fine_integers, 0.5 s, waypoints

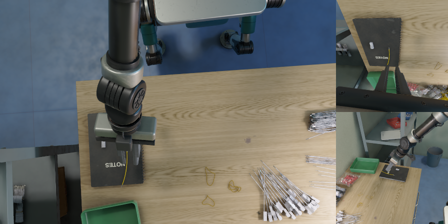R 674 -287 93, 49 -10 -86, 20 98 0, 20. Camera 637 -187 918, -8 1 -100, 12 99 0
67414,-28741,9320,2607,26037,-719,1991

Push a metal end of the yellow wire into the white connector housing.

68741,-30620,6704,2666,25714,-727,1992
